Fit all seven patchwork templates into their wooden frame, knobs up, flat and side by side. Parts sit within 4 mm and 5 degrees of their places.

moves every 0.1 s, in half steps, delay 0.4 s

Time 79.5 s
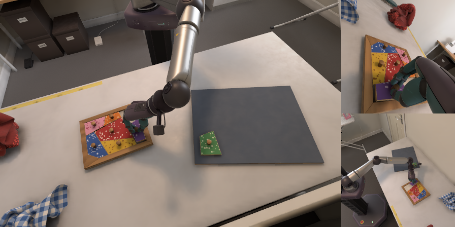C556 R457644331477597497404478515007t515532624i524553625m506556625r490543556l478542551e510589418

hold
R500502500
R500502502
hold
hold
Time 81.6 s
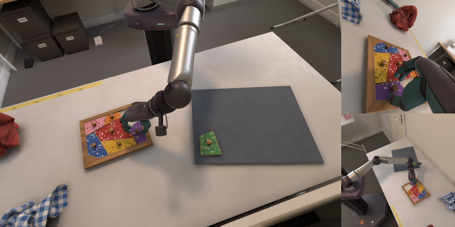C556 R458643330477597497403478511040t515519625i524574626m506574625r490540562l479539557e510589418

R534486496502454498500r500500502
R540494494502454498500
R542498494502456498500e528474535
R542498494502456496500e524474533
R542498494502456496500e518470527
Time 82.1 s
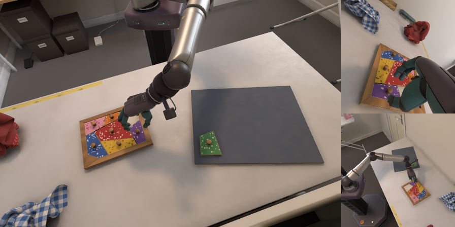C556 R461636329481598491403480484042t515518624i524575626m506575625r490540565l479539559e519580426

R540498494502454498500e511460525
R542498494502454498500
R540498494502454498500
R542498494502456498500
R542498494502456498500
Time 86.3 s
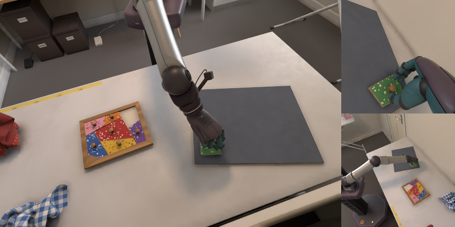C556 R521643317503600497569495428028t515524625i524567626m506568625r490540566l479539559e472552412

Rt500505500i500494500m500495500
Rt500505500i500494500m500495500
Rt500500499i500498499m500495500
Rt500503499i499497499m500499500
Rt500508498i499496499m500499499r500500499
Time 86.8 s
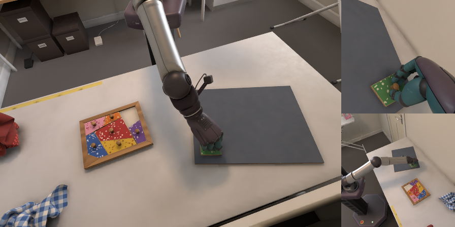C556 R521646317503600497569495428013t515531625i524558626m506560625r490540566l479539559e472555410

Rt501513497i499494498m500497498r500500497l500501498
Rt501513496i499493497m499495497l501500497
Rm499494497r500500497l501501497
R498496504t501510497m499494497r500500497l501501497
R498488502498504500500r500500497
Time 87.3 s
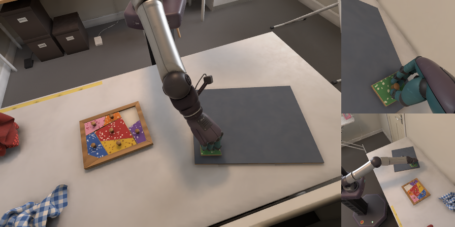C556 R521646317503600497569495428008t515533624i524555626m507558626r490540565l479539559e472555410

R498478502498510500500r500500497l500500498
R494466504500516500500r500500497l500500498
R490460509500524500500
R481460511500532500500r500501498l500501498
R475464513500540500500
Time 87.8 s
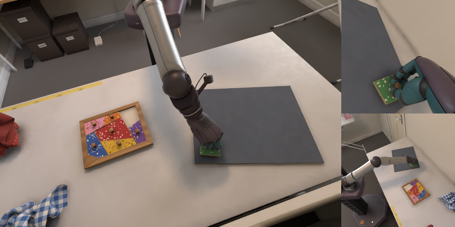C556 R521645317503600496568495426004t515536624i524553625m505557625r490540561l479540555e472554411

R465472516500544500500
R459482520500544500500m500494497r499501499l500501499
R453490523500544500500
R453494523500544502500
R453496521500546502500t500509497r500501499
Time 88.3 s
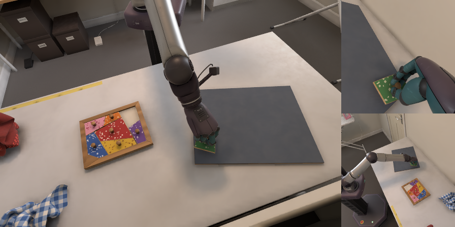C556 R517638318503600496549495413003t515536624i524553625m505557625r491541557l479541552e477545416

R453498523500546502500
R453498523500546502500
R453496523500544502500
R453496521500544500500
R453498521500544500500
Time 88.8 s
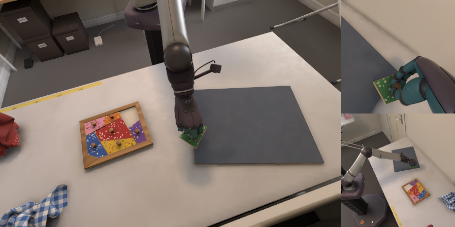C556 R507636323501600495516495401003t515536624i524553625m505557624r490542556l478542551e489538425

R453500523500546502500
R453498523500546502500
R453498523500544502500
R451496521500544500500
R453498521502544500500
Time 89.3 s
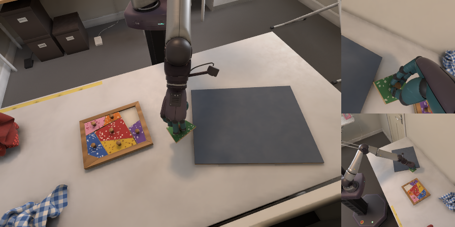C556 R497636327500600496481496402003t515536624i524552625m505557624r490542556l478542551e504539433

R453498523502546500500
R453498523500546502500
R453498523500544502500
R453498521500544500500e526544499
R451498521500544500500
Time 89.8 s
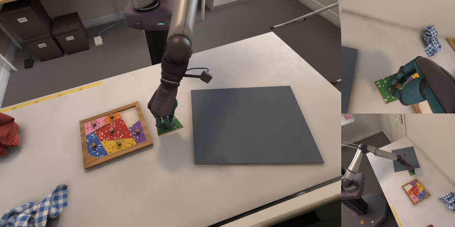C556 R486636332498600497448496415003t515536624i524552625m505557624r490542556l478542551e516547437

R453500523502544500500
R453500523502544500500
R451498523500546500500
R451498521500546500500t499509497i499496499m500493497
R453498523500546500500
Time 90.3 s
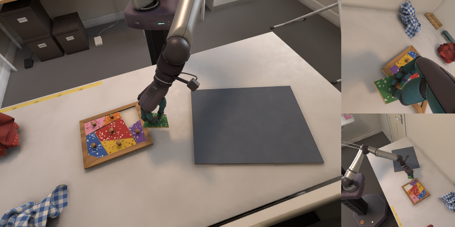C556 R476636337497600498421496438003t515536624i524552625m505557624r490542556l478542551e522556438

R451498521502544500500
R453498523502544500500t499506498i499498499m501495498
R451498523500544500500
R453498523500544500500
R453500521500544500500i499498500
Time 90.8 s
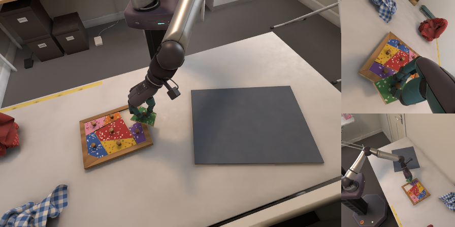C556 R465636341497600499405497470003t515536624i524552625m505557625r490542556l478542551e522562434

R457506518500544500500
R461512518500544500500
R469516516500540500500
R475518513502536498500
R480520509500530498500e475526473
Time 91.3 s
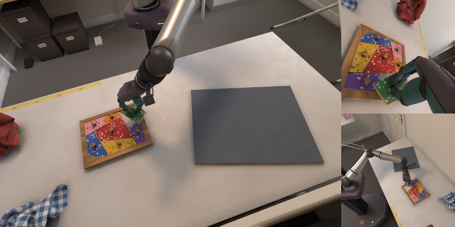C556 R455636346497600501400497504005t515536624i524553625m507557625r490542556l478542551e518566428

R486522507500524498500e481528479
R492520504500518500500
R496516504500512500500
R496510502
R498504502t501507499
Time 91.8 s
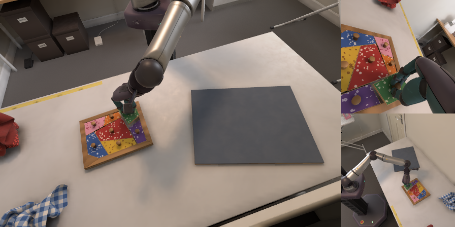C556 R449640348497600502406497533005t514535624i524553626m507557625r490542556l478542551e512571422

hold
hold
hold
R496502502498498496500
R496504504496498494500
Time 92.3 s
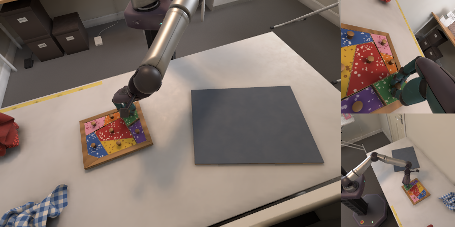C556 R448643349497600502408497539005t514535624i524553626m507557625r490542556l478542551e510575420

R496504504
R498504504
R498506502
R498508502
R498508502
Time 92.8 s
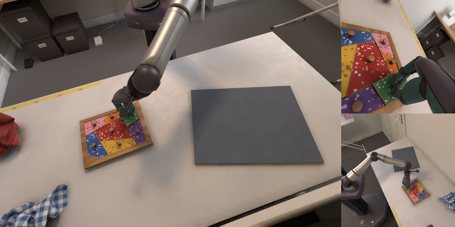C556 R448644349500600501408499539005t515535625i524553626m507557625r490542556l478542551e510574420

R498508502
R498506502
R498504502
hold
hold
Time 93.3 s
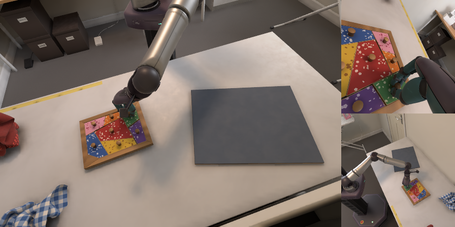C556 R448646349500600500408500538005t515535625i524553626m507557625r490542556l478542551e510574420

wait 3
R500500502
hold
hold
Rt501503499i500499500m499497499
R498498502t500499500i500499500m500499500
Rt500498500i500502500m500502500
Rt500496500i500505500m501504500
Rt500492500i500513500m500508500r500499502l500499501
Rt500492500i500514500m500508500r500497503l501497503
Rt500495500i500508500m499503500r500498506l500498505
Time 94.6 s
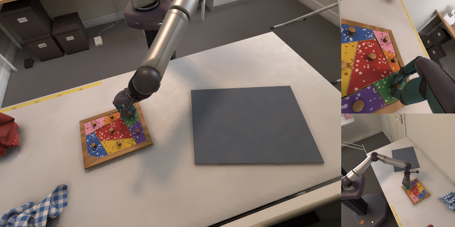C556 R448647349500600500408500538006t515534625i524553626m506558625r490542556l478542551e510575420

R498496502t500496500i500504500m500503500l500499503
R498488502t500491500i500508500m500509500r500500503l500500502
R498476502t500493500r500500502l501500502
R498462504r500500502
R500452508r500500502l500500502
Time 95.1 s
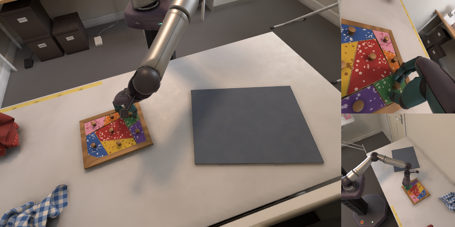C556 R448647349500600500408500539025t515526625i524567626m506566625r490540561l478539555e510575420

R501442520r500500502l500500502
R502436534r500500502
R503432552l500500502
R503434562
R503442562e533460546
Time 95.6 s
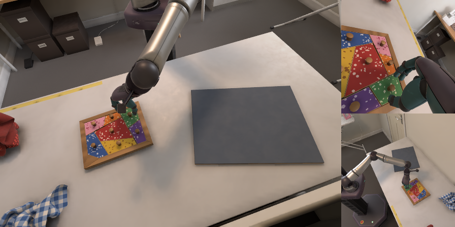C556 R448640349500600500408500539041t515519625i524575626m507575625r490540564l478539558e510572420

R503454556e528468543
R502464544e522478533
R500474534
R499484520
hold
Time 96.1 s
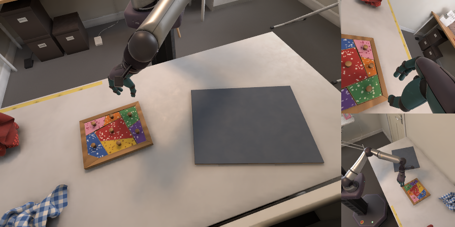C556 R449626361500600500408500538041t515519625i524575626m507575625r490540566l478539560e517561429

hold
hold
hold
hold
hold
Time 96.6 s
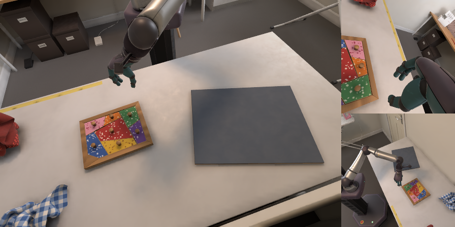C556 R450622366500600500408500538041t515519625i524575626m507575625r490540566l478539560e520557434

hold
hold
hold
hold
hold
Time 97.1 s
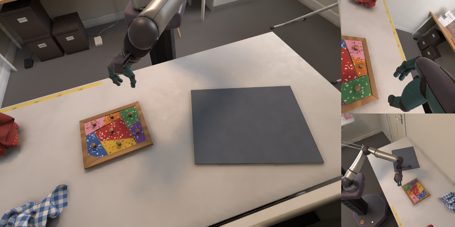C556 R450622366500600500408500539041t515519625i524575626m507575625r490540566l478539560e520557434

hold
hold
hold
hold
hold
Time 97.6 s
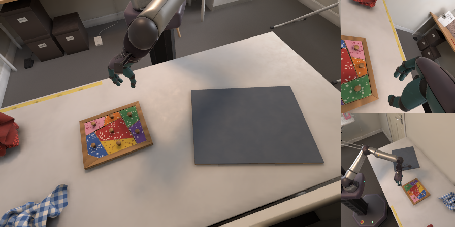C556 R450622366500600500408500539041t515519625i524575626m507575625r490540566l478539560e520557434

done
